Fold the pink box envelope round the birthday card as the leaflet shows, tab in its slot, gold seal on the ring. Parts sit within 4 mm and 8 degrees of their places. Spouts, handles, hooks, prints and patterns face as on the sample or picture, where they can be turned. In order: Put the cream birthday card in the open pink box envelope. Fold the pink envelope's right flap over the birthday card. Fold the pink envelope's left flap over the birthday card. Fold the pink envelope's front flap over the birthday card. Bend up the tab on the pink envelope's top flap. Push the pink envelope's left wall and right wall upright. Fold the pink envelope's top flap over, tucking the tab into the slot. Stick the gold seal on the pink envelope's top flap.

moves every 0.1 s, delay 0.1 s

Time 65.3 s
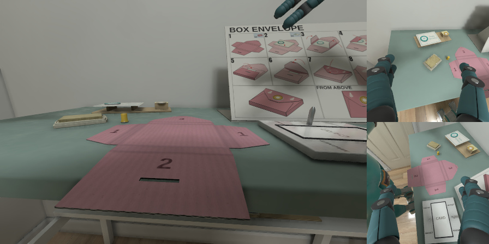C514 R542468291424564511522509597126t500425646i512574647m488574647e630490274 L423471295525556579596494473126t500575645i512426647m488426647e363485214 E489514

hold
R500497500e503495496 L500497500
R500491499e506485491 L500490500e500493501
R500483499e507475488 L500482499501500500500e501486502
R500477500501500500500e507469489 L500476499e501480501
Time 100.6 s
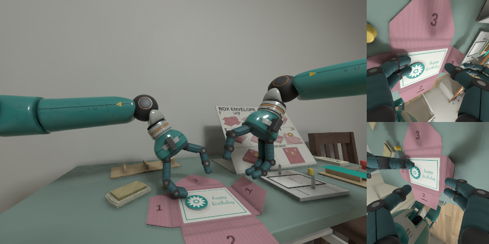C500 R539526333444582490581557514066t500458642i512541643m488541643e612477276 L509536335558581495579445527066t500542641i512460642m488459642e408497304 E509500

hold
hold
hold
hold
R499507500
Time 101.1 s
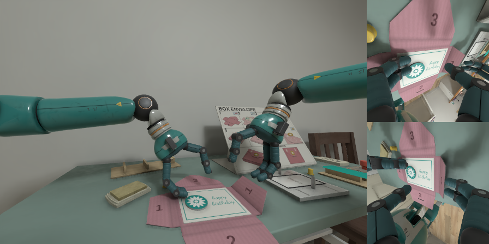C500 R540526333444582490581557514066t500458642i512541643m488541643e613478276 L509536335558581495579445527065t500542641i512460642m488459642e408497304 E509500

R498514500 Li500490502
R495521499
R492524498e497508501
R488518496 Li500490501
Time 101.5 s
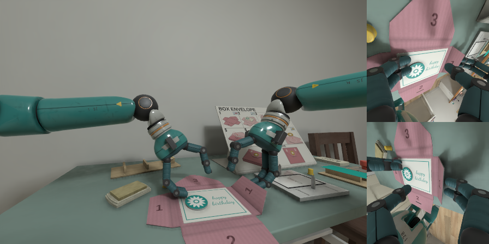C500 R539533332444582490581557514066t500458642i512541643m488541643e612480276 L509536335558581495579445527066t500542641i512460642m488459642e408497304 E509500

R486509496
R485504495
R486501496
R489500497
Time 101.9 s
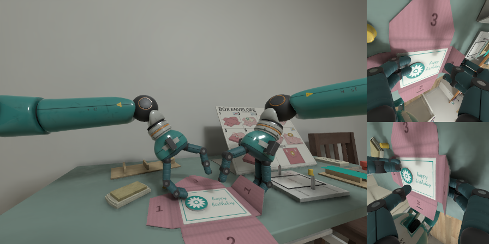C500 R532537330444582490581557514067t500458642i512542643m488542643e610482278 L509537335558581495579445527066t500542641i512459642m488459642e408497304 E509500

R492500498i500499500
R493499499 Li500491501
R493498499500500501500i500497501m500497500
R493497499i500495501
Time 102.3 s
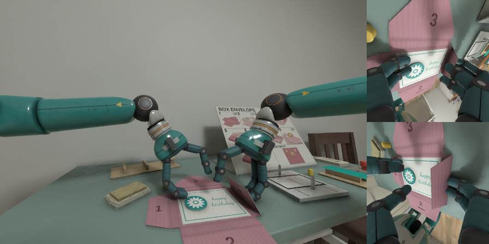C500 R530537330445583490582556513070t500458642i512545643m488545643e609482278 L509536335558581495579445527066t500542641i512458642m488459642e408497304 E509500

R493496499m500494500
R492496500i500492500m500493500
R490497500i500491500m500492500 Li500493502
R490498499i500490500m500491500
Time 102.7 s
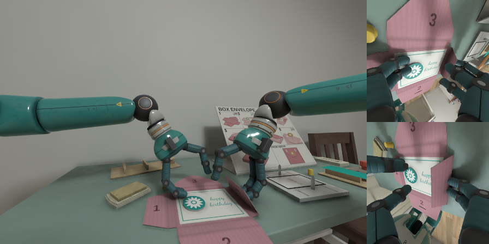C500 R528536330445583490582556513070t500458642i512546643m488545643e608482279 L508536335558581495579445527067t500542641i512458641m488459642e408497304 E509500

R490498498502500501500i500489500m500491499 Li500494502
R491494493508500502500i500490499m500491499
R492491488513498503500i500491499 Li500494502
R492492486514494502500
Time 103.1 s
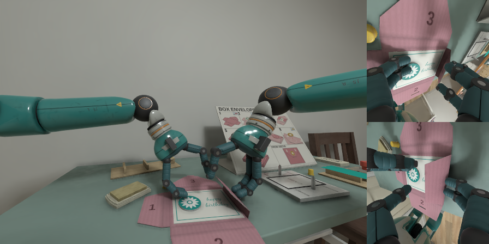C500 R525533327444583499581556520062t500458642i512537643m488537642e612480276 L509537335558581495579445527066t500542641i512459642m488459642e408497304 E509500

R492496487513491499500i500501500m500501500 Li500493502
R491499487512489496500i500505501m500502501
R492500487512489496500m500504501
R492503487513491498500i500504500
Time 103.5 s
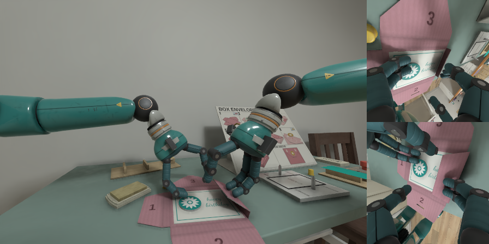C500 R521532321447584507578546542064t500458642i512539643m488539643e614478275 L509537335558581495579445527065t500542641i512460642m488459642e408497304 E509500

R492506487513493500500m500503500e506498495
R495505491508495501500
Rm500502500
R500500501
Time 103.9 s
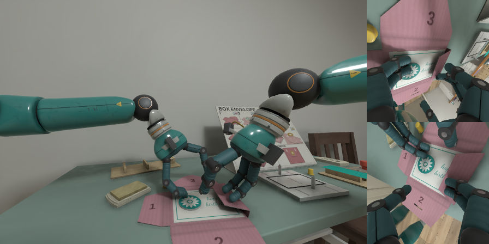C500 R519533317446583514575540554066t500458642i512541643m488541643e615477273 L509536335558581495579445527065t500542641i512460642m488459642e408497304 E509500

R500500501500500500500
Li500492502
hold
hold
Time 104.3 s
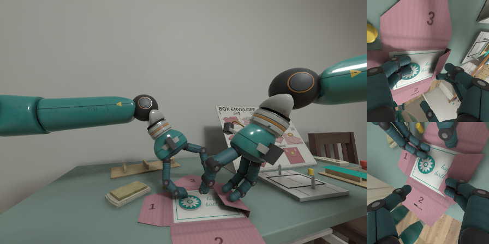C500 R519533317446583514575539554066t500458642i512541643m488541643e615477273 L509536335558581495579445527065t500542641i512460642m488459642e408497304 E509500

hold
R500501501
hold
hold
hold
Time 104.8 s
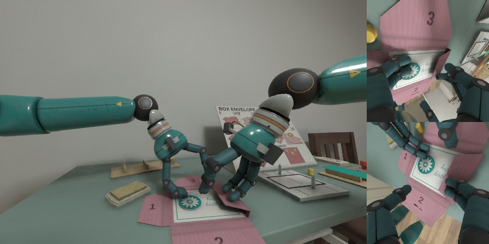C500 R519533317446583514575539554066t500458642i512541643m488541643e615477274 L509536335558581495579445527065t500542641i512460642m488459642e408497304 E509500

R491503497503502500500
R482506494505504500500
R487508496
R497510499501501501500
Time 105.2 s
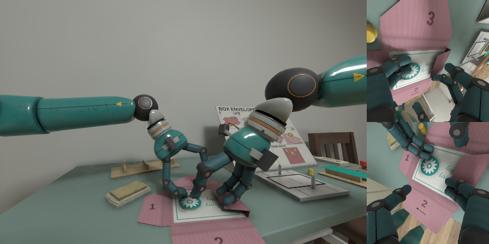C500 R514535316447582519576537553066t500458642i512541643m488542643e613479275 L508536335558581495579445527065t500542641i512460642m488459642e408497304 E509500

R503510501
R503509501
hold
Li500492501
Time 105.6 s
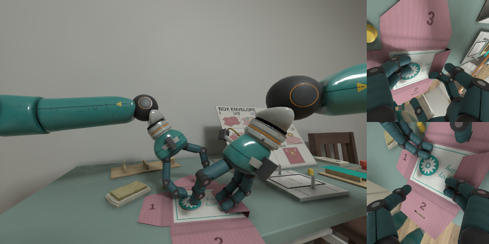C500 R514537316447582520577537553065t500458642i512541643m488539642e614480275 L509536335558581495579445527065t500542641i512460642m488459642e408497304 E509500

R500505499m500504501
hold
Rm500505502 Li500491501
Rm500506502 L501501500
L501496500
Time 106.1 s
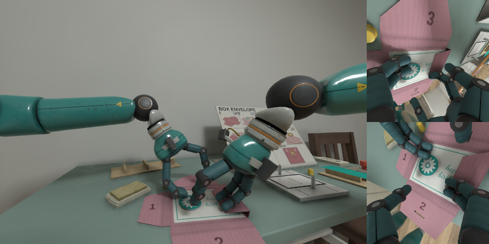C500 R514537316447582521577536553065t500458642i512541643m488539642e613480275 L509536335558581495579445527066t500542641i512460642m488459642e408497304 E509500

Rm500507502 L501491500
L499488499i500495500
Rm500508502 L491491493502501500500i500504499
L481497486504502501500i500507499
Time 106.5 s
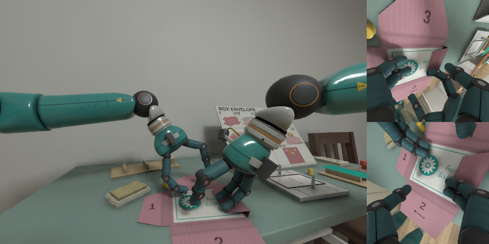C500 R514537316447582521577536553065t500458642i512541643m488539643e613480275 L508532334559581495579445527069t500542641i512452643m488459642e406495303 E509500

Rm500509501 L471500478506502501500t500499500i500507499
L463500472508502501500
Rm500509501 L459500469509503501500
Rm500510501 L461501470509503501500
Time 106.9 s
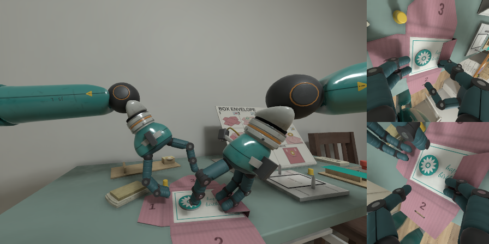C500 R514537316447582521577536553065t500458642i512541643m488540643e613480275 L494532324557582502580444518065t500542641i512459642m488459642e389490293 E509500

R501506500 L472507479506502501500
L485514488503502501500
L494514496
Rm500510501 L498510499
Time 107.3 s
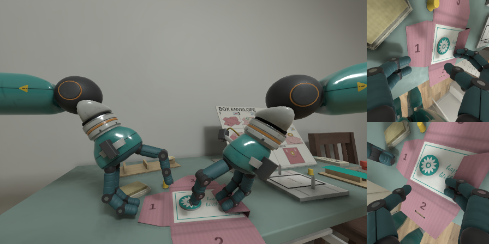C500 R514537316447582521577536553065t500458642i512541643m488540643e614480275 L484536316556582508582443511065t500541641i512459642m488459642e381488285 E509500

L500506501
Rm500511501 L501505501
hold
hold
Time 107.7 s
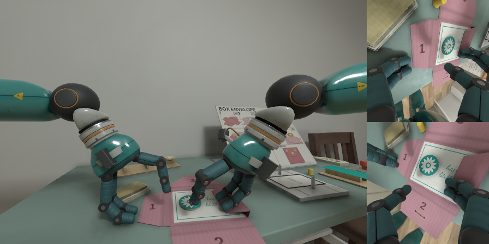C500 R514537316447582521577536553065t500458642i512541643m488540643e613480275 L483538316556583508582444511064t500541641i512460641m488460642e381489285 E509500

L501503501
Rm500512502 Li500499501
hold
Li500498501m500498501
Rm500512501
L504502501i500497501m500497501
L507502502
L509502502i500497501
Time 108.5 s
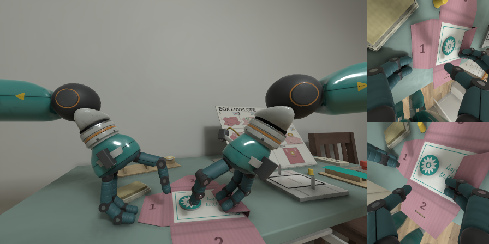C500 R514537316447582521577536553066t500458642i512541643m488540643e613480275 L484538316555583508582444511064t500541641i512460642m488460642e382490286 E509500

Rm500513501 L508501502
L506499501
L505497501
L505493501
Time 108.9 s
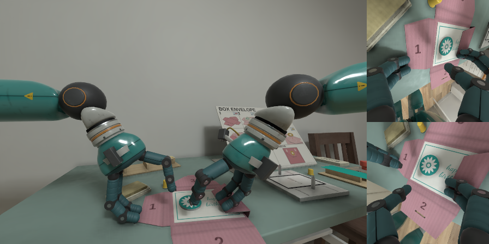C500 R514537316447582521577536553066t500458642i512541643m488541643e613480275 L486537316555583507582444511068t500541641i512456642m488456642e384490288 E509500

Rm500513500 L506489501i500503500m500503500
L509486502m500505500
L513485502i500506499m500506499
L516486503m500507499e511497511
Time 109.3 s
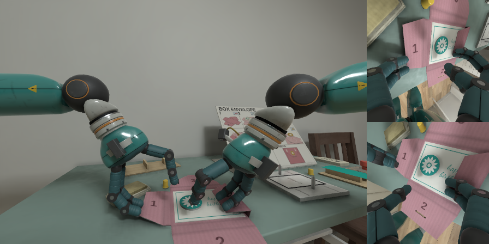C500 R514537316447582521577536553067t500458642i512541643m488543643e614480275 L488532317555583507582444511070t500541641i512455643m488455643e386489290 E509500

Rm500509501 L518488503i500507499m500507499e514498513
L521492503i500507500m500507500
Rm500507502 L521497503i500504500m500505500
Rm500506502 L520501503
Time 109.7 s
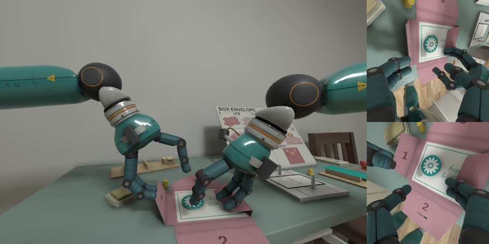C500 R514537316447582521577536553068t500458642i512541643m488545642e613480275 L496527318556583507582444511062t500541641i512462641m488462641e392489296 E509500

L518503503i500499501
Rm500506502 L509497502i500498500m500499500
Rm500506502 L498491500i500497500
Rm500505502 L485491499m500498500
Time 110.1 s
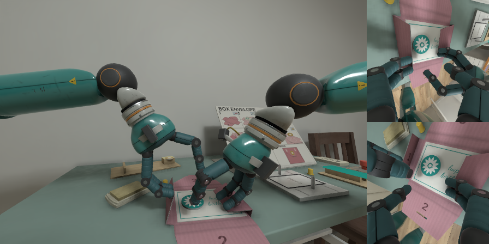C500 R515537316447582521577536553067t500458642i512541643m488543643e613480275 L501526318556583507582444511062t500541641i512461642m488462642e395490298 E509500

L476495498m500498500
L473503497m500498500
Rm500505502 L476508497m500498500
Rm500504502 L485507498
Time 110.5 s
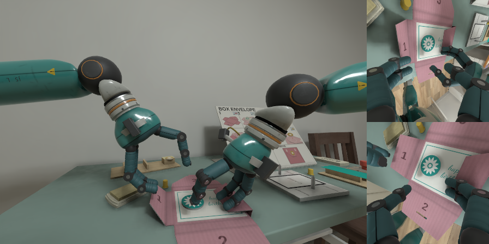C500 R515537316447582521577536553067t500458642i512541643m488543643e613480275 L491526317556583507582443511064t500541641i512460642m488461641e386486291 E509500

L495503500
hold
Rm500504501 L500501501
Rm500504501
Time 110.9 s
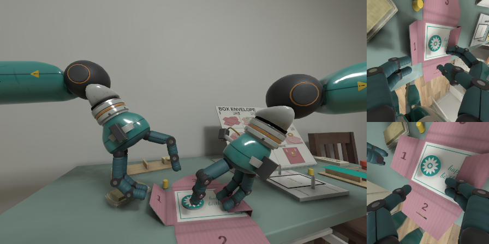C500 R515537316447582521577536553067t500458642i512541643m488542643e613480275 L488527317556583507582444511064t500541641i512460642m488460641e385486290 E509500

hold
L500501501
R500503500 L501509501
R501500500m500504501 L502517502
R503499502m500503501 L504521503
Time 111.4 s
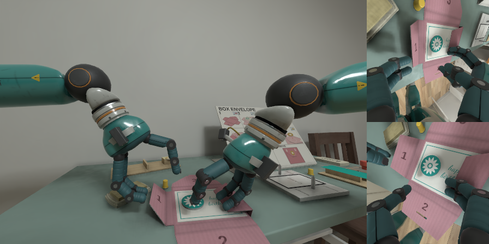C500 R515537316447582520577536553067t500458642i512541643m488543644e614480275 L489531317556583507582444511064t500541641i512460642m488460641e385488290 E509500

R505500503 L508522504
R504504503m500501500 L514515510
R502507501 L518508514
R501507500500499500500m500502500 L517504516
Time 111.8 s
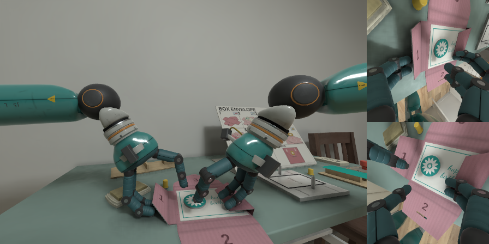C500 R516537317447582520577537553066t500458642i512541643m488541643e614480274 L494537321556582507582443511065t500541641i512460642m488460641e391494293 E509500

Rm500504500 L514502514
L510501508
L508500503e506499505
Rm500506501 L506499501i500500501
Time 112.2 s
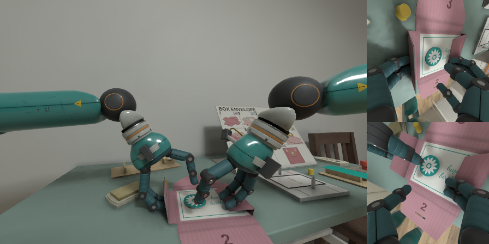C500 R516537317447582520577536553065t500458642i512541643m488540643e614480274 L499538325555583507582444511066t500541641i512459641m488459641e396495297 E509500

L506498501i500501501m500501501
L505497501m500502501
Rm500506501 L506496501i500503501m500504501
Rm500506501 L508496501i500505500
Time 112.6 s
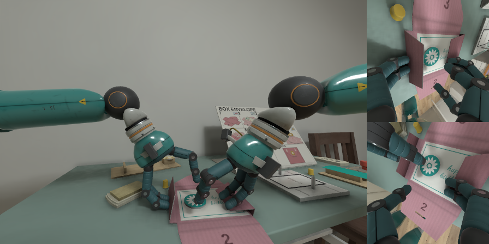C500 R517537317447582520577536553066t500458642i512541643m488541642e614480274 L500536325555583507582444511068t500541641i512456642m488456642e397495298 E509500

L509497501m500506500
L508498500i500506500
L508499501i500506500m500507500
L509495507497500498500
